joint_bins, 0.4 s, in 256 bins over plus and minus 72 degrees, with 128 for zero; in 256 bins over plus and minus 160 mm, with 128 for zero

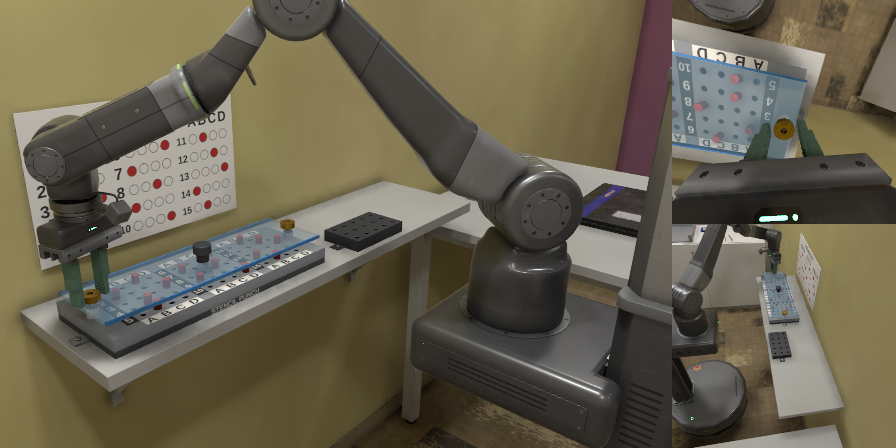R joints -48 57 57 0 65 -148, 537 438 74, 0 0 -100, -28 96 0, 38. Torso joints 487. Base. Camera -270 814 498, 61 -71 -36, -76 -65 1

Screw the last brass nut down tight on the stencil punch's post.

128 128 128 128 129 106 88 128 128 128 128
